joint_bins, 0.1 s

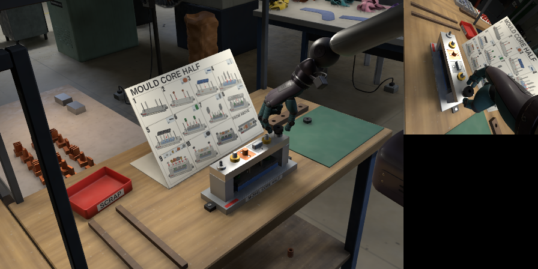R joints 52 80 61 93 -54 29 -42, 568 5 130, 0 -1 -100, 53 85 -1, 35, tips 15 22 124, 24 71 125, 6 72 126, -10 40 66, -21 39 59. Torso joints 880. Base. Camera -212 664 702, 76 -41 -50, -50 -87 -6

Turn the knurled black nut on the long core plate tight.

120 136 137 109 134 162 88 93 128 128 128 128 128 128 128 128 128 128 128 128 128 128 128 128 128 128 128
